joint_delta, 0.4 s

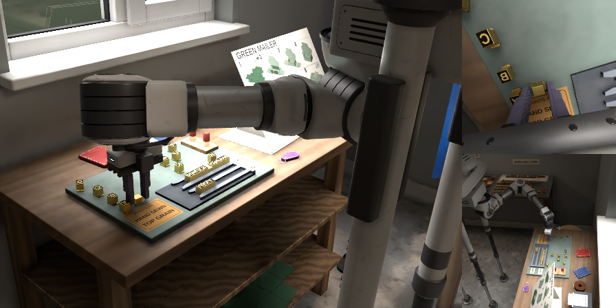R joints -66 96 107 112 91 72 -42, 683 96 39, 0 0 -100, -5 -100 0, 28. Torso joints 609. Base. Camera -117 678 618, 60 -67 -44, -73 -68 3

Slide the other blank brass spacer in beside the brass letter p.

R500500500500500500500472 B500500500
